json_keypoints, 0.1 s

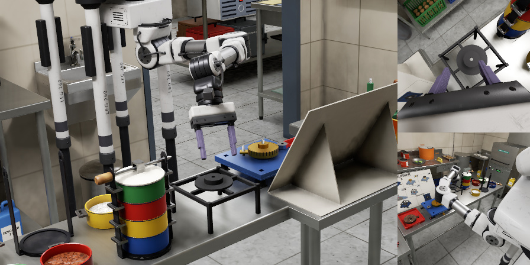R 858 -385 151, 42 -30 -85, -57 -82 0, 67. Camera 1888 -1534 760, -65 68 -34, 74 67 -5
{"arm": {"points": [806.8, -348.7, 253.1, 882.7, -349.2, 150.5, 832.8, -420.5, 150.8]}}

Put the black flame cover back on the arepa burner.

{"arm": {"points": [813.2, -375.8, 251.7, 889.3, -376.1, 149.3, 840.1, -447.9, 149.9]}}
